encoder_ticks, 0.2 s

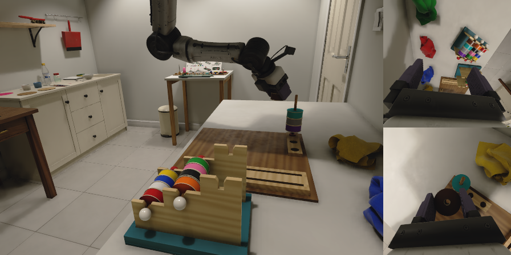R joints -36 25 -76 119 7 -67 114, -185 29 174, -46 45 -77, 71 71 0, 51. L joints 56 15 -41 79 45 -115 39, 606 135 402, 0 0 -100, 0 -100 0, 94. Torso joints 586. Base. Camera 654 6 356, -88 -31 -35, -32 95 -6
1636,2338,1187,3403,2129,1288,3340,51,2681,2216,1587,2952,2565,738,2493,94,586,0,0,2048

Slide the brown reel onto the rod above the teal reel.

1643,2293,1188,3430,2126,1215,3343,47,2680,2215,1587,2952,2565,738,2494,94,586,0,0,2048
